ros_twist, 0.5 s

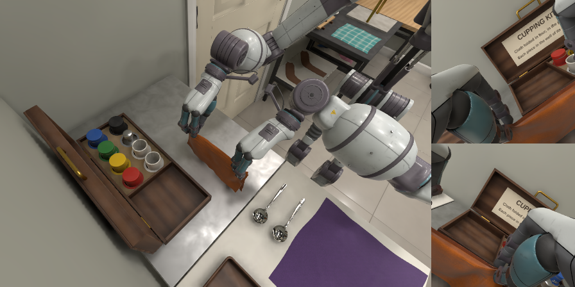R 649 -357 131, 27 2 -96, 96 7 27, 0, tips 22 46 154, 30 65 155, 6 60 154. L 648 -172 130, 28 -1 -96, -96 6 -28, 0, tips 21 -45 154, 31 -64 155, 6 -63 155. Base. Camera 931 -65 674, -45 -32 -83, -68 73 8

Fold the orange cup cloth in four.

right_twist: {linear: {x: -0.119, y: 0.000, z: -0.126}, angular: {x: 0.01, y: -0.13, z: 0.00}}
right_gripper: {position: 0.000}
right_thumb: {thumb_x: 0.000, thumb_y: 0.000, thumb_z: 0.000}
right_index: {index_x: 0.000, index_y: 0.000, index_z: 0.000}
right_middle: {middle_x: 0.000, middle_y: 0.000, middle_z: 0.000}
left_twist: {linear: {x: -0.117, y: 0.000, z: -0.126}, angular: {x: -0.01, y: -0.11, z: 0.01}}
left_gripper: {position: 0.000}
left_thumb: {thumb_x: 0.000, thumb_y: 0.000, thumb_z: 0.000}
left_index: {index_x: 0.000, index_y: 0.000, index_z: 0.000}
left_middle: {middle_x: 0.000, middle_y: 0.000, middle_z: 0.000}
cmd_vel: {linear: {x: 0.000, y: 0.000}, angular: {z: 0.000}}
